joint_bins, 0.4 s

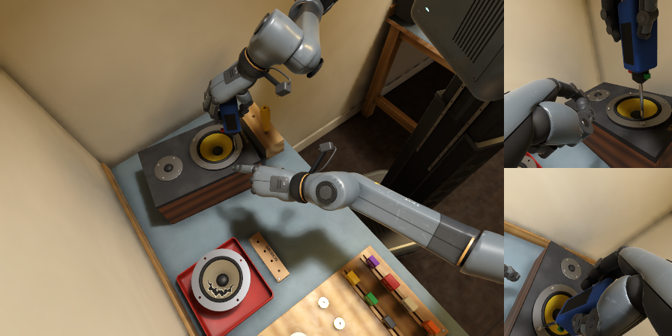R joints 37 30 -47 114 12 -98 62, 562 -64 350, 2 -9 -100, 100 -8 3, 34, tips 17 27 123, 26 76 124, 6 79 125, -15 77 121. L joints 18 53 -57 110 -1 -22 83, 533 55 238, 15 -52 -84, -93 21 -30, 0, tips 35 -78 94, 30 -110 121, 6 -40 65, -13 -38 59. Torso joints 861. Base. Camera 583 409 928, -5 -48 -87, -97 25 -9

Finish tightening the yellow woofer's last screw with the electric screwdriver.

129 130 126 128 130 129 131 50 128 128 128 128 128 128 128 128 128 128 128 128 128 128 128 128 128 128 128 0 128 128 128 128 128 128 128 128 128 128 128 128 128 128 128 128
